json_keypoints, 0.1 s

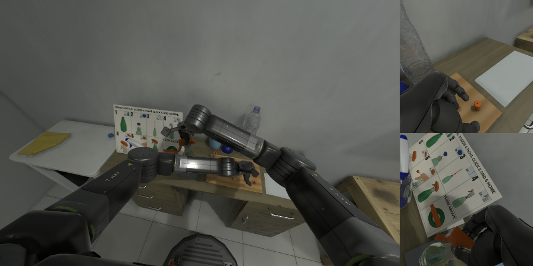R 481 126 233, 0 0 -100, 83 56 0, 16, tips 18 31 124, 21 64 125, 4 61 125, -13 59 121, -28 59 110. L 418 -205 67, -20 -45 -87, -89 45 -3, 24, tips 15 -19 125, 15 -74 126, 6 -43 74, -10 -41 66, -21 -39 59. Base. Head 7 44. Camera 80 9 688, 71 9 -70, 12 -99 0
{"right": {"points": [480.7, 126.0, 353.4, 466.0, 115.8, 233.4, 496.2, 136.0, 233.5], "thumb": [17.6, 31.2, 123.9], "index": [20.7, 63.6, 125.2], "middle": [4.0, 61.4, 125.3], "ring": [-12.9, 59.3, 121.0], "little": [-27.9, 58.9, 109.5]}, "left": {"points": [441.4, -150.5, 171.3, 397.9, -194.6, 66.1, 437.7, -214.5, 67.5], "thumb": [15.4, -19.2, 124.8], "index": [15.4, -74.0, 125.6], "middle": [6.1, -43.3, 74.4], "ring": [-10.1, -40.6, 66.1], "little": [-21.2, -38.7, 59.3]}, "base": [0.0, 0.0, 0.000], "head": [0.121, 0.762]}

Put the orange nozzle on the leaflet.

{"right": {"points": [481.1, 125.8, 349.3, 472.4, 119.3, 229.4, 490.1, 131.2, 229.3], "thumb": [18.7, 66.3, 107.9], "index": [19.9, 43.5, 117.2], "middle": [4.6, 49.8, 120.4], "ring": [-12.4, 55.4, 119.6]}, "left": {"points": [454.6, -189.5, 177.3, 408.9, -222.3, 69.0, 447.1, -245.4, 69.1], "thumb": [15.2, -19.2, 124.8], "index": [15.2, -74.1, 125.6], "middle": [6.8, -43.4, 74.7], "ring": [-10.2, -40.4, 65.8], "little": [-20.9, -38.7, 59.3]}}
